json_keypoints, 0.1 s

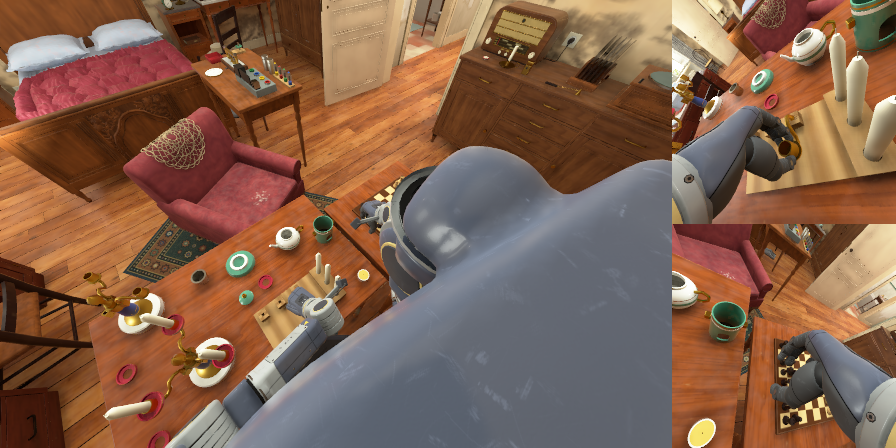R 301 -431 202, 0 0 -100, 86 -51 0, 38, tips 15 20 124, 24 74 125, 6 73 125, -10 40 66, -21 39 59. L 285 -109 74, 0 0 -100, -99 -13 0, 18, tips 15 -27 124, 24 -61 126, 6 -60 125, -10 -41 58, -21 -40 52. Base. Head -45 57. Camera 81 -51 871, 38 -38 -84, -71 -71 0
{"right": {"points": [301.1, -431.6, 322.5, 275.7, -416.6, 202.6, 325.9, -446.1, 202.4], "thumb": [14.6, 20.3, 124.1], "index": [23.8, 73.7, 125.1], "middle": [6.1, 73.4, 125.0], "ring": [-9.6, 39.9, 66.1], "little": [-21.2, 39.4, 59.5]}, "left": {"points": [285.0, -109.0, 194.3, 265.6, -111.6, 74.3, 303.5, -106.5, 74.2], "thumb": [15.1, -27.4, 123.8], "index": [24.4, -60.9, 125.5], "middle": [5.8, -60.3, 124.8], "ring": [-9.7, -40.6, 57.6], "little": [-21.4, -40.3, 52.3]}, "base": [0.0, 0.0, 0.000], "head": [-0.785, 1.001]}

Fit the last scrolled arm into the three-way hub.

{"right": {"points": [300.8, -431.6, 322.6, 275.3, -416.5, 202.7, 325.8, -446.1, 202.5], "thumb": [14.6, 19.9, 124.1], "index": [23.1, 74.2, 125.1], "middle": [6.0, 73.9, 124.8], "ring": [-9.7, 39.9, 66.1], "little": [-21.1, 39.5, 59.5]}, "left": {"points": [284.5, -108.4, 202.7, 272.5, -110.0, 82.7, 295.5, -106.9, 82.6], "thumb": [17.2, -46.6, 117.9], "index": [22.0, -49.2, 121.4], "middle": [5.4, -50.8, 120.8], "ring": [-10.2, -41.4, 56.5], "little": [-21.2, -40.6, 52.0]}}
